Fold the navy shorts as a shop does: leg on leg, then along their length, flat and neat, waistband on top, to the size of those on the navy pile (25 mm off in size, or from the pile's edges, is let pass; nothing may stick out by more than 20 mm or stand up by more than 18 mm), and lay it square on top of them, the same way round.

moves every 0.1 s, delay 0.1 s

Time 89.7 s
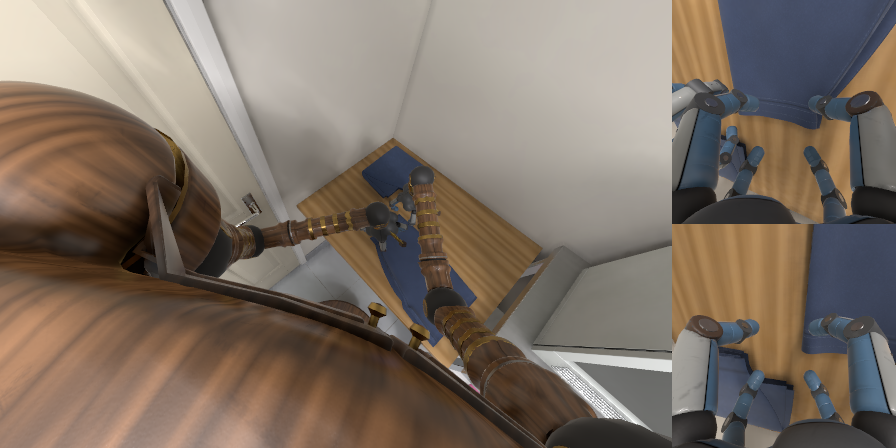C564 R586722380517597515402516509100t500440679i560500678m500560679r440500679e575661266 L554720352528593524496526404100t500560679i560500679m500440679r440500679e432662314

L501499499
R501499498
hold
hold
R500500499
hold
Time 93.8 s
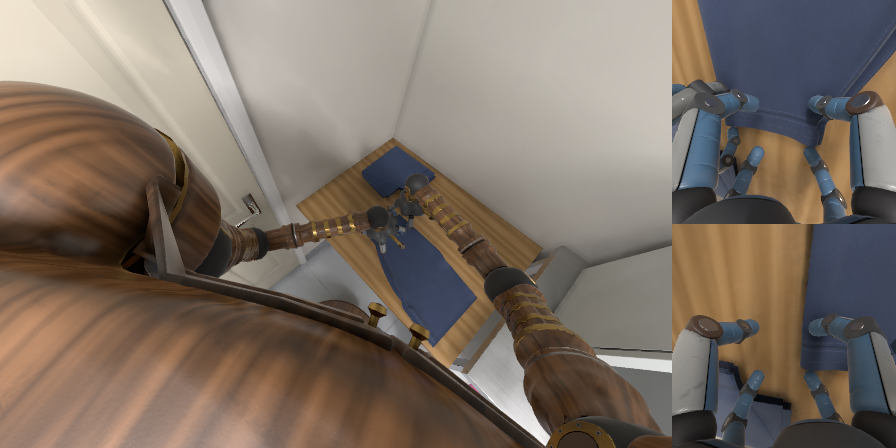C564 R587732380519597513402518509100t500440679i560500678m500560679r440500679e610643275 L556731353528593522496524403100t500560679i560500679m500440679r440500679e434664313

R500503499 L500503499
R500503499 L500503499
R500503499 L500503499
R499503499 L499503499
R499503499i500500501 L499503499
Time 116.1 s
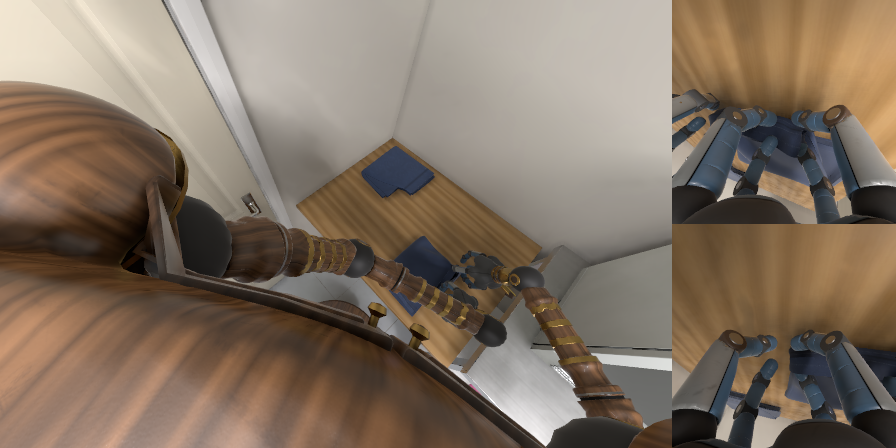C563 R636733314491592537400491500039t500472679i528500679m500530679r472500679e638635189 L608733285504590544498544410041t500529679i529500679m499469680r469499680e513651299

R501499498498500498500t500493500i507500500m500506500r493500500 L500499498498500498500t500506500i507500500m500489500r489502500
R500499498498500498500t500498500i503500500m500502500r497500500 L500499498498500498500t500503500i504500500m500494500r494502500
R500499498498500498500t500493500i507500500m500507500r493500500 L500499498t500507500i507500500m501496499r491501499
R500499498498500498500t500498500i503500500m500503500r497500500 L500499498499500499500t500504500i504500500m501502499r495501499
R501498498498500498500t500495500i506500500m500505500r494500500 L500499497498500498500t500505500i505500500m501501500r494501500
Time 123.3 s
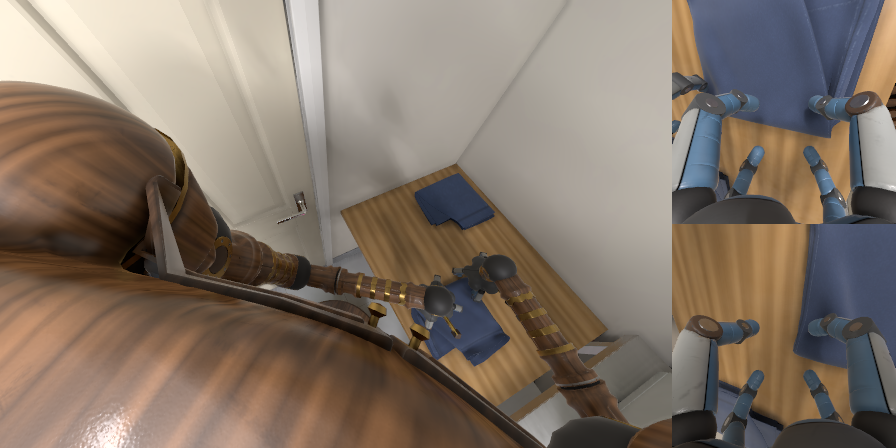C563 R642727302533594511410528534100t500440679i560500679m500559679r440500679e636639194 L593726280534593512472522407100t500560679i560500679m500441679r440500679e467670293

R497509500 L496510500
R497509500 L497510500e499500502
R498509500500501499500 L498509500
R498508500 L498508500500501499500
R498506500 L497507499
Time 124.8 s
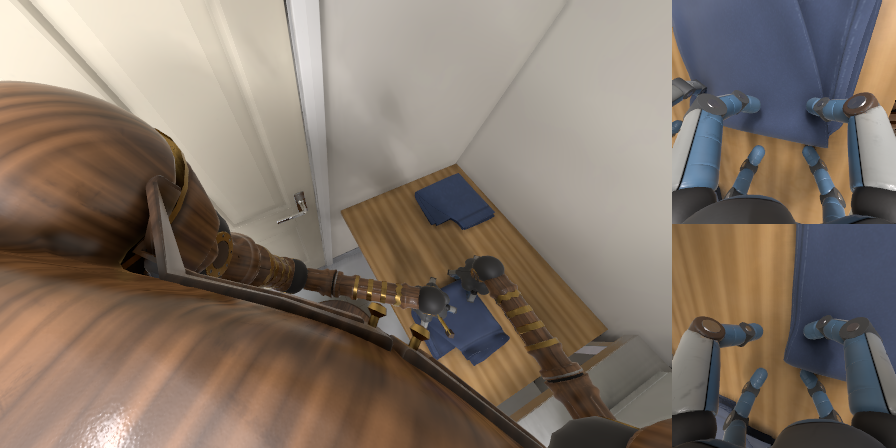C563 R641734302535593509411530535077t500450677i549498676m500546676r453500676e635642197 L593733279534593509470520407092t500555679i557500679m500443679r444499679e466671291

R498499497t500492504i515501506m500514505r486500505 L497502499502500499500t500485496i478500494m500522494r522500494
R498499497i519501506r486500505 L497501499t500504503i507500503m500494503r493500503
R498500497t500500501i513501504m500503501r498500501 L498500498i513500505m500487505r486500506
R498501497i512501504 L498500498t500511504r483500505
R498502497499500499500t500503500i505501502m500498500r503500500 L498501497500500500500t500508503i502500501m500498501r497500501
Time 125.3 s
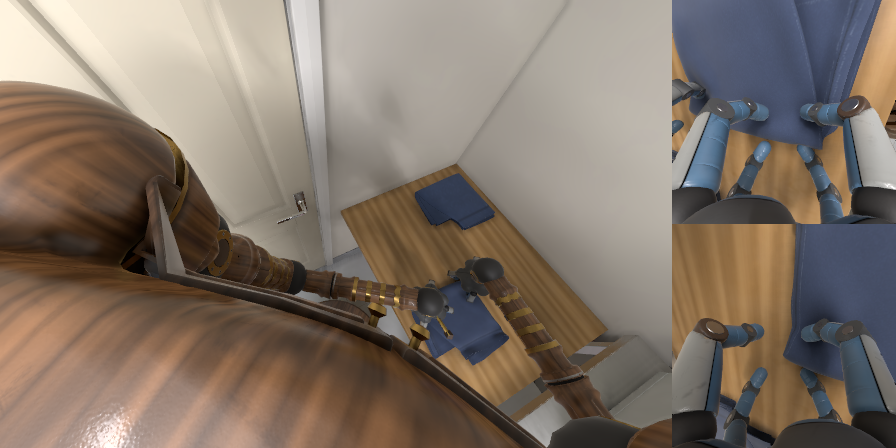C563 R641734301535593510411530535082t500449679i548499678m500551679r449500679e635641195 L592734279535593510471521407074t500546678i548500679m500452678r451500679e465671290

R498503496t500504499i498501500m500496499r504500499 L498502496t500507503
Rt500509497i489501497m500488497r512500497 L497503496t500502502i497500500m500503500r503501500
R499502497t500516494i480501493m500478493r522500492 L497503496500500499500t500499500i496500499m500504499r505501499
R499501497t500516495i479501493m500478492r523500492 L498503496t500491497i484500495m500516495r516501495
R498500497t500517494i478501491m500477491r523500491 L498503497500500500500t500482493i470500488m500530488r530500488
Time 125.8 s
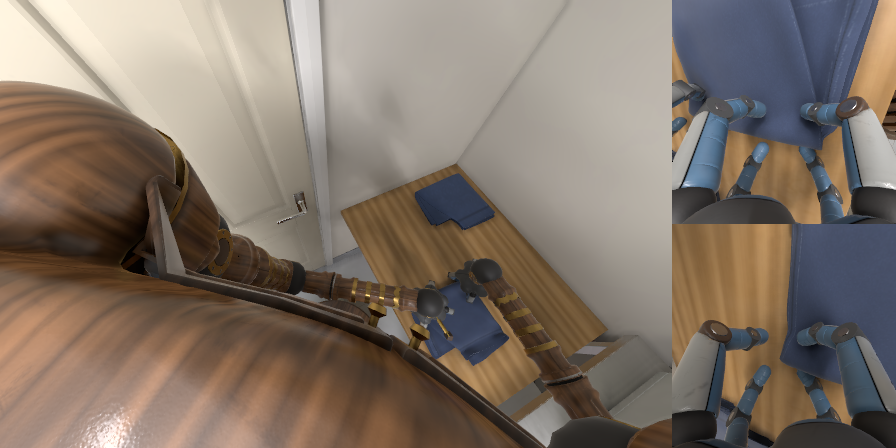C563 R640734300535593509411531535060t500460676i536499675m500539675r462500675e634642195 L592734278535593509471520407071t500544678i547500679m500453679r452500679e464671289

R498499498t500492505i513501506m500511506r488500506 L498502497t500476489i463500482m500536482r537500482
R499499498499500500500i522501509m501520509r482500509 L497501498500500499500t500481492i474500488m500526488r526500488
R498500498t500489505i523502509m501521509e497502500 L497500497t500494499i493500499m500508499r507500499e499499504
R498500498i515501506r494500503 Lt500502504i504499505m500496506r495501506
R498501497500500499500t500502500i506501503m500500501r501500500 L498500497499501500500t500504504i506499505m501494505r493501506
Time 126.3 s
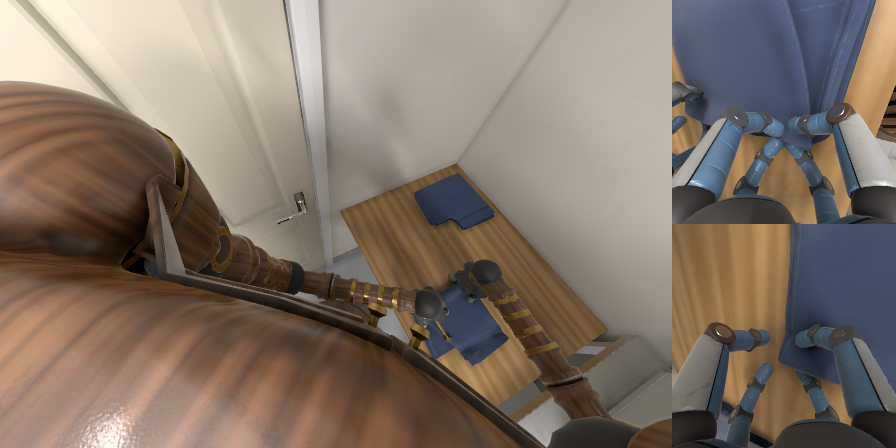C563 R640734299535593508411531534063t500459678i538499677m500541679r459500679e633642194 L591735276536593509471520406018t500522670i516501668m499484668r484499667e463671290

R498502496i499501500m500496498r505500498 L498500497t500506504i509499505m501491505r491501506
R498503496499500500500t500509497i488501496m501485495r515500495 L498500498t500508505i513499507m500487507r488501507
R498503497499500500500t500517493i478501490m501474489r525500489 L498500498t500510505i515500507m500485507r486501507
R498501498t500519491i476501488m500473487r526500487 L498501497499500499500i509500505m500491505r491501505
R498500498500500499500t500494504i509501505m500508505r491500505 L497501497t500506503m500494503r495501502
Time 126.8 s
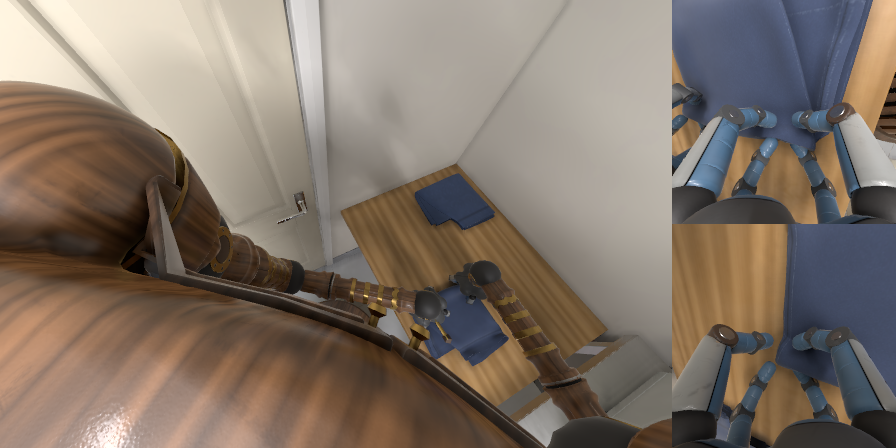C563 R639735297536593507411532534032t500473673i523499672m500524672r478500671e633642194 L591735275536593507470519406042t500530676i532500678m500468677r468500678e463671291

R498500498t500491507r486500509 L497501498t500503503i499500501m500500501r501500501
R498500498499500499500t500498502i499501502m501499502r499500503 L497502497499500500500t500498500i490500496m500510496r510500496
R498500497t500513494i483500493m501480491r518500492 Lt500490496i478500490m500522490r522500490
R498501497499500500500t500500501i506500504m501501501r498500502 L498502497t500482491i468500482m500532482r532500482
R498500498t500496503i506501504m500504503r495500503 L498501497t500482490i472500483m500529483r528501483
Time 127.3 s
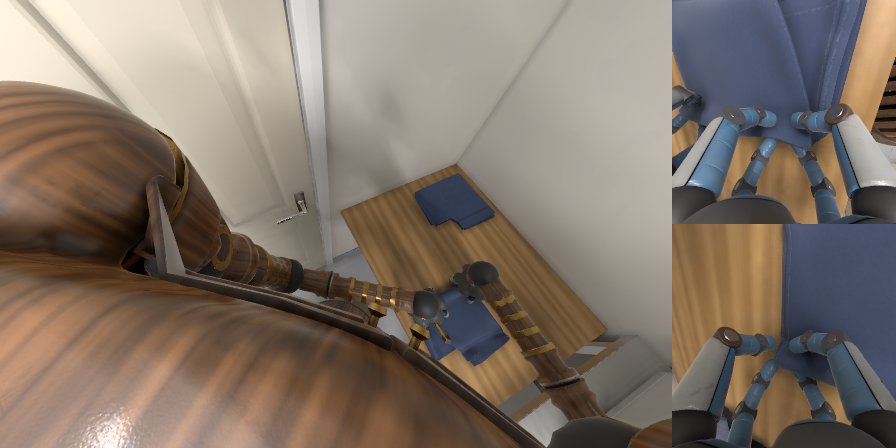C563 R639735296537593506412533534030t500474675i521499673m500523675r479500674e633642194 L590735274537593506470518406031t500525675i524500675m500475675r476499675e462671291

R499499498t500505498i492501496m500491496r508500496 L497500497t500485492i479499487r521501487
R499500497t500514493i483501491m500479489r520500489 L497500497i480498487m502520487r520502488
R498501497t500498502i506501504m500504502r495500503 Lt500487493i478497486m502522486r522503487
R499500498t500495506i512501507m501511506r492501507 L498501497t500486492i477497485m502523485r522503486
R499500498i511501506r488501506 L497501497r523503485
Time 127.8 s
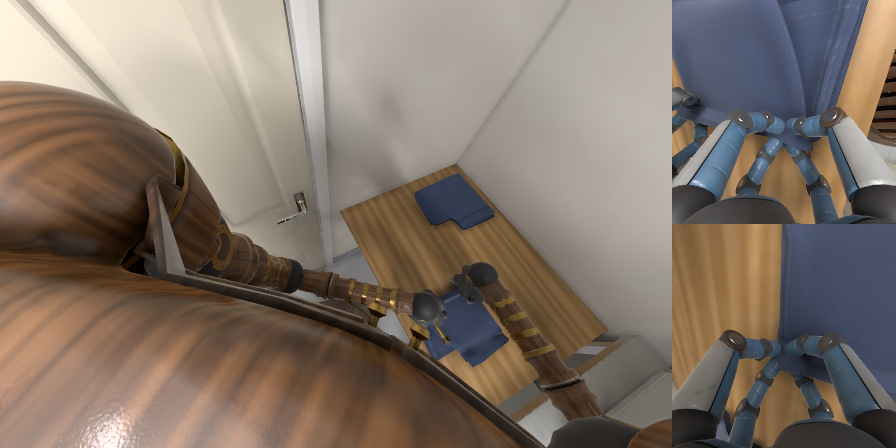C563 R638736295537593506412533534021t500479674i518499673m499519674r484499673e633642193 L590736273537593506471518406011t500517672i514503671m498485671r486497671e462671291

R499501497t500502501 L497501497t500485491i476497483m502524483
R499502496t500507496i495500498m501490496r510500495 L498502497
R498502496t500515491i482501491m501478489r525500488 L498502497499500500500r524504484
R498502497t500521487i474501484m501468481r533500480 L498502497i476497483
R499501497t500520488i472501481m501469479r530500479 L497502497m501525483
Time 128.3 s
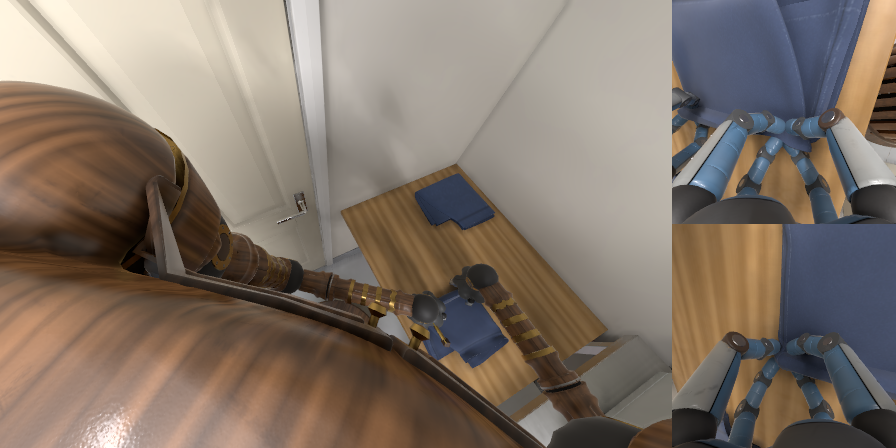C563 R638736294537593505412533534019t500482675i517499674m499520675r483500674e633642192 L590736272537593506471517406009t500515672i514503672m499486672r487495671e462671291

R500501497 L497502496i475497483
R500502497t500517489i474502482 L498502496500500500500
R499502497 L498503495t500486491
L497503496
R500502498
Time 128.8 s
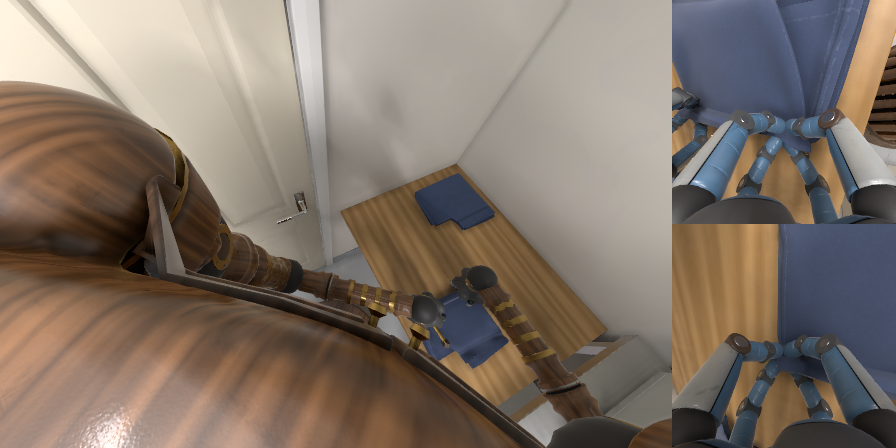C563 R638737293537593506412533534013t500485674i515499672m499517674r487500673e633641192 L590736271537593506471517406009t500515672i514503672m499486673r487495671e462671291

L498502498t500486491i475497482
Lr524505484
hold
Lm501526482
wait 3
Lt500485491
hold
hold
L498503498i474497481r525505483
Lm501527481
hold
L498502498
R500499499 L498500498
R500497499 L498498498
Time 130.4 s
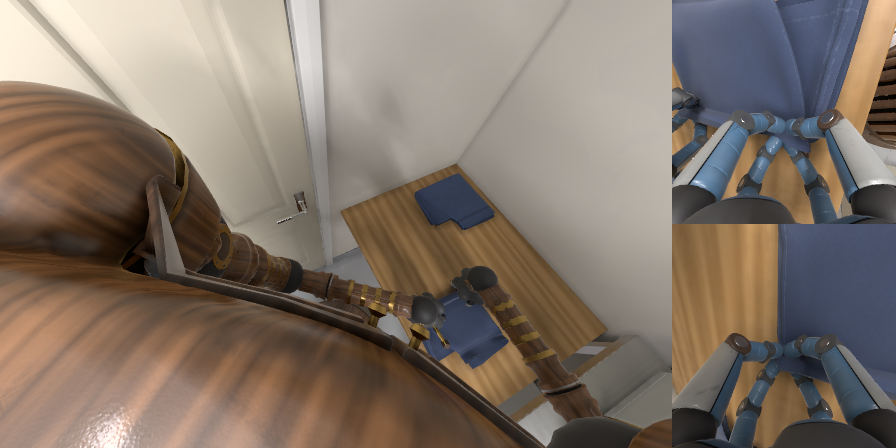C563 R638737293537593506412533534013t500485674i515499672m499517674r487500673e633641191 L590736271537593506471517406009t500514673i513503673m499486673r487494671e462671291

R501495499 L498495498t500485490
R501492499t500517489 L498493498
R500491499r527500481 L498492498i474496481
R500490500 L498490498501500500500
R500489500501500500500i474501482 L498489499r525505483
